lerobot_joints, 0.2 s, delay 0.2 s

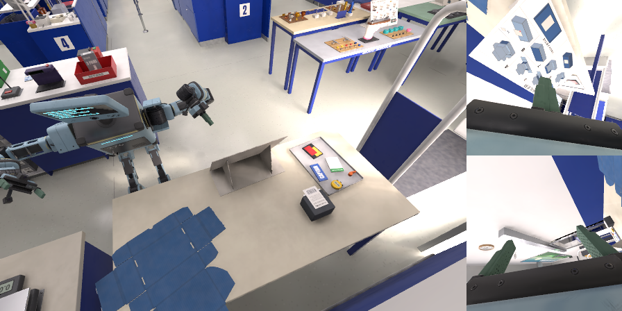R joints 61 92 -11 127 60 0 -29, 520 -297 359, 77 61 21, -6 39 -92, 110. L joints 142 105 -59 136 78 -103 72, 345 525 281, 63 41 -66, -69 68 -24, 0. Torso joints 296. Base. Camera 1247 353 1065, -62 20 -76, 36 93 -5
{"right_j1.pos": 60.6, "right_j2.pos": 91.8, "right_j3.pos": -10.5, "right_j4.pos": 127.5, "right_j5.pos": 60.2, "right_j6.pos": 0.5, "right_j7.pos": -28.8, "right_grip.pos": 100, "left_j1.pos": 142.5, "left_j2.pos": 105.1, "left_j3.pos": -59.1, "left_j4.pos": 135.8, "left_j5.pos": 78.4, "left_j6.pos": -102.7, "left_j7.pos": 72.2, "left_grip.pos": 0, "t1.pos": 296.3, "forward.pos": 0.0, "left.pos": 0.0, "turn_left.pos": 0.0}

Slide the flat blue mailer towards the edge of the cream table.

{"right_j1.pos": 72.2, "right_j2.pos": 80.9, "right_j3.pos": -23.1, "right_j4.pos": 127.8, "right_j5.pos": 34.4, "right_j6.pos": 16.7, "right_j7.pos": -33.4, "right_grip.pos": 100, "left_j1.pos": 142.4, "left_j2.pos": 105.1, "left_j3.pos": -59.1, "left_j4.pos": 135.8, "left_j5.pos": 78.4, "left_j6.pos": -102.7, "left_j7.pos": 72.2, "left_grip.pos": 0, "t1.pos": 296.3, "forward.pos": 0.0, "left.pos": 0.1, "turn_left.pos": 0.0}
